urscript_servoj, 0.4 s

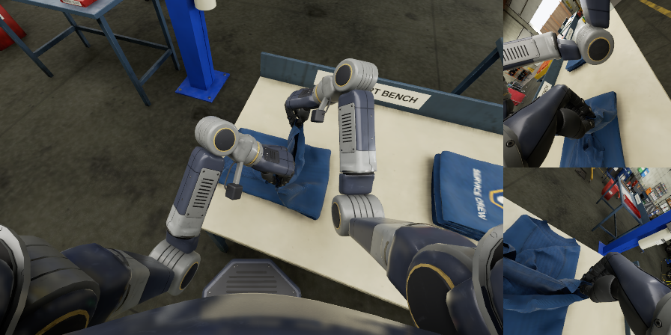R joints 7 37 -9 84 29 -95 -47, 554 -140 168, 4 -10 -99, 57 82 -6, 0, tips 15 41 125, 22 53 127, 2 52 125, -13 47 122, -27 49 109. L joints -30 18 3 107 36 -97 -49, 352 -72 167, 5 -12 -99, -1 99 -12, 0, tips 14 -37 125, 21 -52 126, 2 -50 126, -12 -47 122, -27 -49 110. Torso joints 641. Base. Head 0 60. Camera 100 -1 685, 50 0 -87, 0 -100 0
servoj([0.1307, 0.6532, -0.1580, 1.4705, 0.5131, -1.6620, -0.8126]) # right
rq_move(255) # right
set_thumb([0.015, 0.041, 0.125]) # right
set_index([0.022, 0.053, 0.127]) # right
set_middle([0.002, 0.052, 0.125]) # right
set_ring([-0.013, 0.047, 0.122]) # right
set_little([-0.027, 0.049, 0.109]) # right
servoj([-0.5244, 0.3209, 0.0445, 1.8694, 0.6254, -1.6966, -0.8599]) # left
rq_move(255) # left
set_thumb([0.014, -0.037, 0.125]) # left
set_index([0.021, -0.052, 0.126]) # left
set_middle([0.002, -0.050, 0.126]) # left
set_ring([-0.012, -0.047, 0.122]) # left
set_little([-0.027, -0.049, 0.110]) # left
set_torso([0.641])
set_base([0.000, 0.000, 0.0000])
set_head([-0.0010, 1.0503])

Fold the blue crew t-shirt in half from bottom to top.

servoj([0.1684, 0.6308, -0.1444, 1.5075, 0.5042, -1.6837, -0.8171]) # right
set_thumb([0.020, 0.080, 0.103]) # right
set_index([0.019, 0.029, 0.115]) # right
set_middle([0.005, 0.041, 0.120]) # right
set_ring([-0.013, 0.046, 0.122]) # right
set_little([-0.028, 0.049, 0.109]) # right
servoj([-0.5425, 0.3415, 0.0293, 1.8373, 0.6379, -1.6867, -0.8682]) # left
rq_move(254) # left
set_thumb([0.020, -0.076, 0.104]) # left
set_index([0.019, -0.029, 0.115]) # left
set_middle([0.005, -0.039, 0.120]) # left
set_ring([-0.012, -0.048, 0.122]) # left
set_base([0.000, 0.000, 0.0385])
